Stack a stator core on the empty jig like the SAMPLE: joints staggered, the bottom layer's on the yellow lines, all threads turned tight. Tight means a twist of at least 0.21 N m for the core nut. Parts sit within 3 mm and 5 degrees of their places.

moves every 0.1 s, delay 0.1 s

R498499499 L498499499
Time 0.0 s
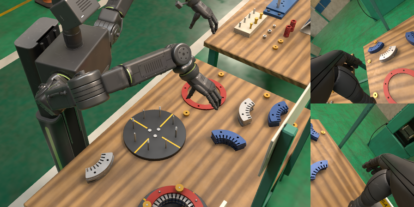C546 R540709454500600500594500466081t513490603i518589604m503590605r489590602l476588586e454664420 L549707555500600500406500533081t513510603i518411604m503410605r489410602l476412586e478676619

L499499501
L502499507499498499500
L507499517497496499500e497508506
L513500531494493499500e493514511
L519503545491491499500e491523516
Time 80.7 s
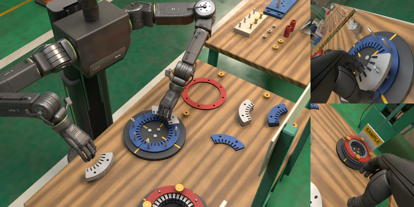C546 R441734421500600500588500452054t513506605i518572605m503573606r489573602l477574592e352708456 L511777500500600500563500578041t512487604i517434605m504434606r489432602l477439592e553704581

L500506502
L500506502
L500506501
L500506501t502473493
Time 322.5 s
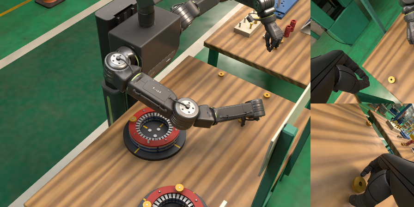C546 R594790502500600500509500600028t512512604i512567606m505537562r492534555l482533550e525733460 L625734556500600500442500581000t512465604i515456606m505463557r492466551l482466546e579709640

Rt500505500i500494500
Rt500504500i500494500
Rt500504500i500493500
Rt500504500i500493500
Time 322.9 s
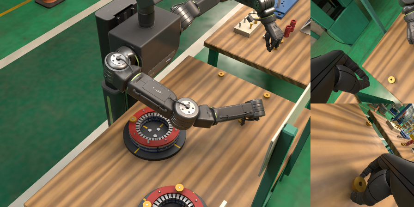C546 R594790502500600500509500600018t512518604i512560606m505537562r492534555l482533550e525733460 L625734556500600500442500581000t512465604i515456606m505463557r492466551l482466546e579709640

Rt500504500i500493500
Rt501504499i501494498
Rt501511497i502489496m500500498r500501498l500500499
Rt502518495i503483494m500500497r500500497l500500498
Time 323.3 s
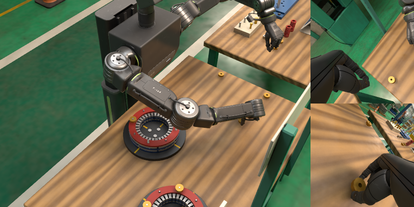C546 R594790502500600500509500600016t512518605i512556606m505537562r492534555l482533550e525733460 L624734556500600500442500581000t512465604i515456606m505463557r492466551l482466546e579709640

R495495499t502519495l501500498
R489489497500499500500i503483494m500500497r500500498l501500498
R477477493500498500500r500500498l501500498e486487475
R463464488500496500500i502483494m500500497r500500498l500500498e476480462
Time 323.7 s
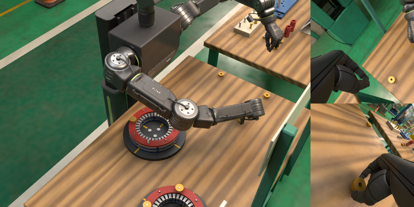C546 R593788502500600500508500600014t512520604i514555605m505537558r492534552l483533547e524733459 L625734556500600500442500581000t512465604i515456606m505463557r492466551l482466546e579709640

R447454483500494500500r500500498l500500498e464473451
R435448478500493500500
R427451476500492500500m500500498r500500498l500501498
R424460475500492501500e445471455
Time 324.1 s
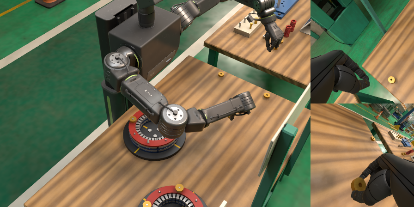C546 R580776497501600500503500600014t512520604i513555605m505537556r492534550l482533545e514725444 L625734556500600500442500581000t512465604i515456606m505463557r492466551l482466546e579709640

R422472475500492501500e442475461
R422485475500492502500m500501498r500501499l500501499e438482466
R422493475500492501500e436491472
R423498475500492501500
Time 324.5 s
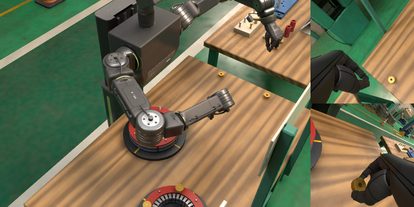C546 R553765488501600499494501600014t512520604i513555605m506538553r492534548l482534543e495717430 L624734556500600500442500581000t512465604i515456606m505463557r492466551l482466546e579709640

R425500476500492501500e433494482
R430500478500493502500r499501499e438491488
R442503482500494502500e448493493
R457507487e462497497
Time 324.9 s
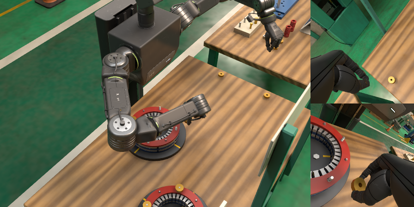C546 R530765481501600499486501599014t512520604i513555605m506538553r492535548l482535543e473715424 L624734556500600500442500581000t512465604i515456606m505463557r492466551l482466546e579709640

R473509491501497501500
R485507495
R493503498
hold
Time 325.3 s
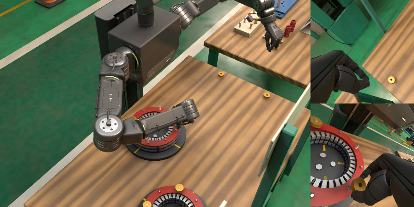C546 R521768478501600500483500599014t512520604i513555605m506538553r491535547l482535543e462715423 L624734556500600500442500581000t512465604i515456606m505463557r492466551l482466546e579709640

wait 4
R500500501
hold
hold
R499500500
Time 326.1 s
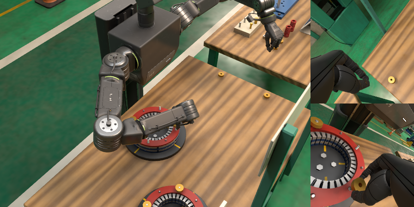C546 R521768478500600500483500598014t512520604i513555605m506538553r491535547l482535543e462715423 L624734556500600500442500581000t512465604i515456606m505463557r492466551l482466546e579709640

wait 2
R498500500
R497501500
R497503500
R498505500t503519495i503484495r500501499
R499506500
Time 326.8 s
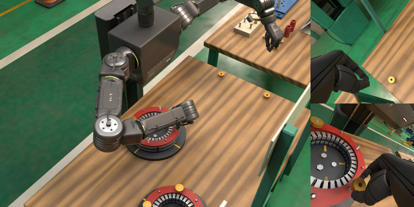C546 R520768478500600500483500598014t512520604i513555605m506538553r491535547l482535543e462715423 L624734556500600500442500581000t512465604i515456606m505463557r492466551l482466546e579709640

R499506500
R499506500
R499506500
R499506500
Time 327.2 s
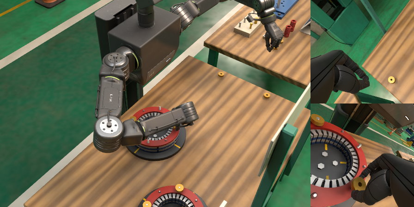C546 R520770478500600500483500598014t513520604i514556605m506538553r491536547l482535543e462716423 L624734556500600500442500581000t512465604i515456606m505463557r492466551l482466546e579709640

R498506500
hold
R498503500
hold
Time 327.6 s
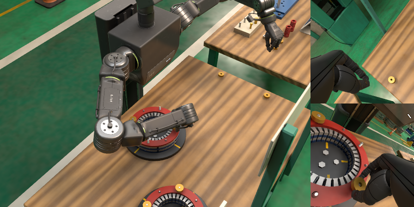C546 R520772478500600500483500598014t512520604i514556605m506538553r491536547l482535543e462717423 L624734556500600500442500581000t512465604i515456606m505463557r492466551l482466546e579709640

hold
R511499490t503513497i501487496
R521499481t501505499i500495499
R523499475499500500500t499498500i500499500e515494500
R516499474t498493501i501495499e510488500
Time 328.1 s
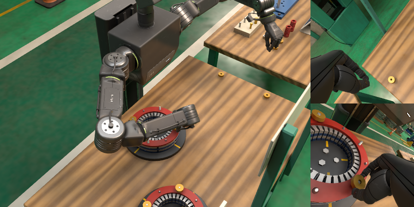C546 R523772476500600500482500598012t514525603i513562606m506538553r491536547l482535543e464717423 L624734556500600499442500581000t512465604i515456606m505463557r492466551l482466546e579709640

R498500478t499493501i502495499e493488499
R482499486t500495500i502498499
R471499496t500493500i500507500m500499503r500499503l500500502
R467499504t500494500i499511500m500498506l500499503
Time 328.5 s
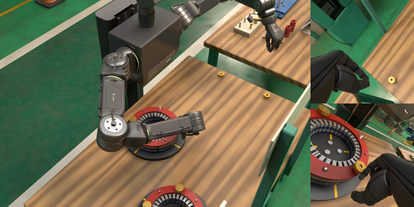C546 R526773469500600500483500598017t512519604i514558605m506538553r491536547l482535543e464714423 L625734555500600500442500581000t512465604i515456606m505463557r492466551l482466546e579709640

R473500511i499516501m500498506r500498505l500498505
R485501515i499518501m500500505r500499503
R503501514i499515500m500501504l500500502
R517500509i500501500r500500502l501500501
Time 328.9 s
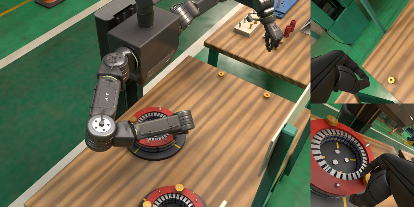C546 R517772471500600499483501598027t512513604i513568605m506536559r492534552l482533548e456714423 L624734556500600500442500581000t512465604i515456606m505463557r492466551l482466546e579709640

R527500501i500495500l501500501
R529499495r500500502
R524499489i499491500r500500502l500500501
R514500486i499486500l500500501e509497500
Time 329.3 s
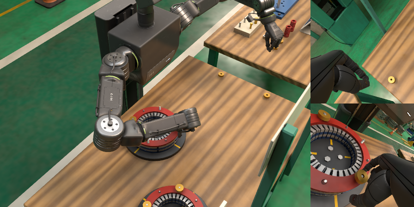C546 R523772473499600500482500598033t512512604i513577605m506537562r492534554l482533549e464715423 L624734556500600500442500581000t512465604i515456606m505463557r492466551l482466546e579709640

R496500486i500486500
R481500490i501491500
R470499498i501500500
R467500506i501505500
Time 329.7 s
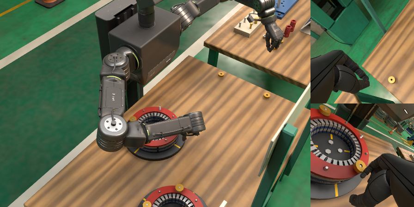C546 R525772468500600500483500598024t512512604i512561605m506537562r492534555l482533550e464714423 L625734556500600500442500581000t512465604i515456606m505463557r492466551l482466546e579709640

R473500512i500510501
R484501515i500514502
R502501514i499513501
R517500510i500503500
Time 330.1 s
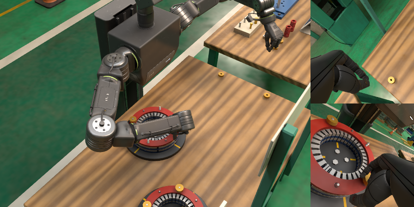C546 R517772470500600500483501598025t512512604i513563605m506537562r492534555l482533550e456715423 L624734556500600500442500581000t512465604i515456606m505463557r492466551l482466546e579709640

R527500502i500498500
R530499495e529497500
R525500489i499492500
R514500485i499487500
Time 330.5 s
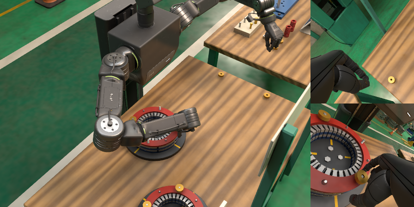C546 R523773473499600500482500598033t512512604i514577605m506537562r492534555l482533550e464715423 L624734556500600500442500581000t512465604i515456606m505463557r492466551l482466546e579709640

R496500486i500486500
R481500490i500490499
R470499498i500499500
R467500506i501504500
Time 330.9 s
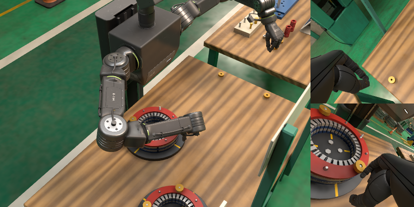C546 R525773468500600500483500598024t512512604i512561605m506537562r492534555l482533550e464714423 L625734556500600500442500581000t512465604i515456606m505463557r492466551l482466546e579709640

R473500512i500510501
R484501515i500513501
R502501514i499513501
R517500509i500504500
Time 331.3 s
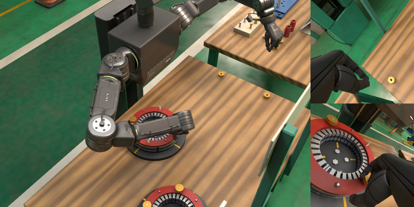C546 R517772470500600500483500598025t512512604i513562605m506537562r492534555l482533550e456715423 L624734556500600500442500581000t512465604i515456606m505463557r492466551l482466546e579709640

R527500502i500499500
R530499495i500496500e528499500
R525500489i498491500e520496500
R514500485i499486500e508496500
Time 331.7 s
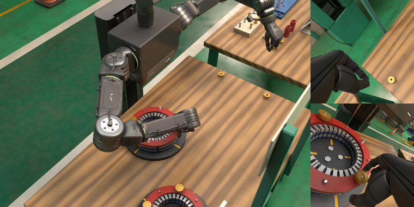C546 R523773473499600500482500598033t512512604i514577605m506537562r492534555l482533550e464715423 L624734556500600500442500581000t512465604i515456606m505463557r492466551l482466546e579709640

R496500486i500486500
R481499491i501494500
R470499499i500501500
R467500506i501505501
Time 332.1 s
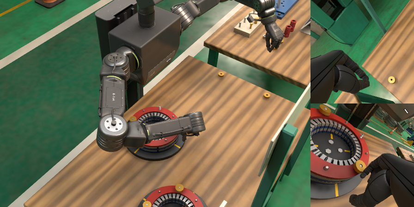C546 R525773468500600500483500598025t512512604i512561605m506537562r492534555l482533550e464714423 L625734556500600500442500581000t512465604i515456606m505463557r492466551l482466546e579709640

R473501512i500511501
R484501515i500514502
R502501514i500513501
R517500509i500503500
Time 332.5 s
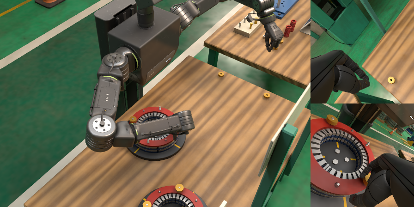C546 R517773471500600500483501598027t512512604i513566605m506537562r492534555l482533550e456714423 L624734556500600500442500581000t512465604i515456606m505463557r492466551l482466546e579709640

R527500502i500498500
R529500495i499496500
R524500489i499491500
R514500485i499486500
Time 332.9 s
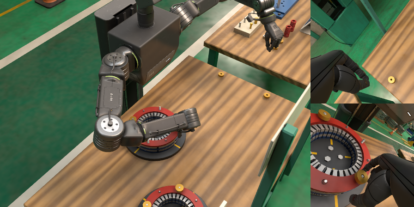C546 R523773473499600500482500598033t512512604i514577605m506537562r492534555l482533550e464715423 L624734556500600500442500581000t512465604i515456606m505463557r492466551l482466546e579709640

R497500486i500486499
R481499490i501490499e480496499
R470499498i500501500
R467500506
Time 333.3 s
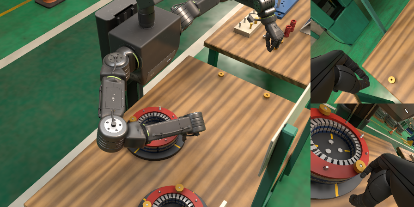C546 R525773468500600500483500598024t512512604i512561604m506537562r492534555l482533550e464715423 L625734556500600500442500581000t512465604i515456606m505463557r492466551l482466546e579709640

R473501512i500510501
R484501516i500514502
R502500514i500513501
R517500510i500504500
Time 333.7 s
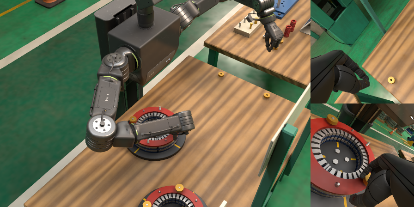C546 R517773471500600499483501598026t512512604i513565605m506537562r492534555l482533550e456715423 L624734556500600500442500581000t512465604i515456606m505463557r492466551l482466546e579709640

R527500502i500498500
R529500495
R524500489i499492500
R514500485i499487500
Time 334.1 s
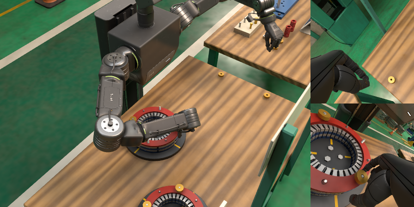C546 R523773473499600500482500598032t512512604i514577605m506537562r492534555l482533550e464715423 L624734556500600500442500581000t512465604i515456606m505463557r492466551l482466546e579709640

R496500486i500486500e494498500
R481499490i500490499e480495499
R470499498i500499500
R467500506i501504500
